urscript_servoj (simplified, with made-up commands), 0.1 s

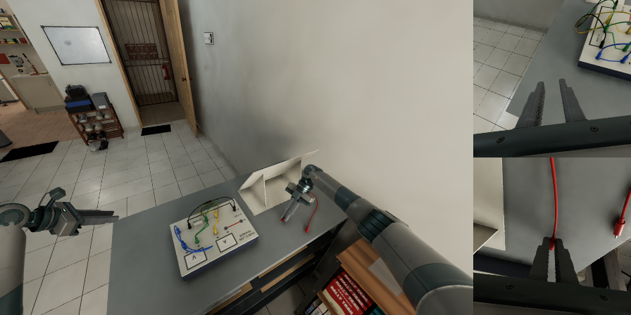R joints 49 34 -48 54 -94 95 66, 624 -301 31, -29 48 -83, -84 -54 -2, 11. L joints 13 32 22 110 63 -99 145, 579 424 206, 51 -43 -74, -65 -76 0, 28. Torso joints 845. Base. Camera 143 -9 766, 81 -8 -59, -10 -99 0
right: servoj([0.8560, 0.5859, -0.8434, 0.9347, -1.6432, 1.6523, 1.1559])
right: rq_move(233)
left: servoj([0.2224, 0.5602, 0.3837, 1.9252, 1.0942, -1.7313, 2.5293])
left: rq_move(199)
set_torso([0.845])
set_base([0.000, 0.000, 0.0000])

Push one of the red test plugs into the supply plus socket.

right: servoj([0.8624, 0.6213, -0.8221, 1.0037, -1.6040, 1.6800, 1.0733])
right: rq_move(255)
left: rq_move(198)
set_base([0.000, 0.000, -0.0001])
